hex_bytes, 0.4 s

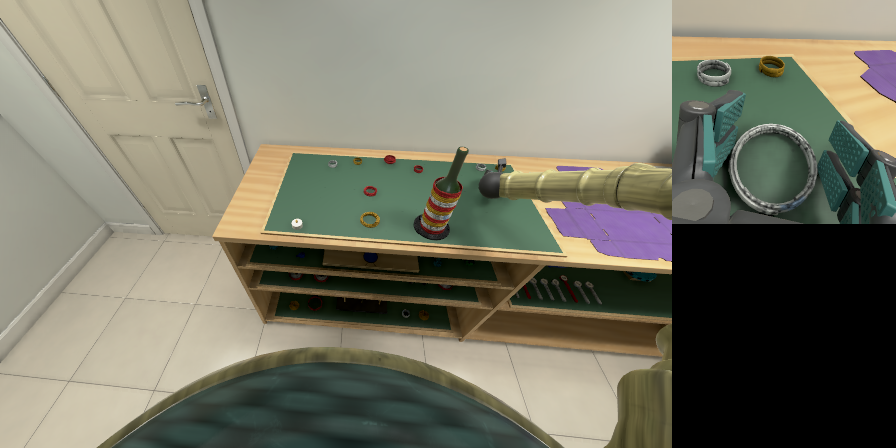R 640 643 804, 58 46 67, 75 1 -66, 77. Base. Camera 688, 0 74 67, 100 0 0

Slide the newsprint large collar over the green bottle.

9FE7FA6EF800800800502800800800
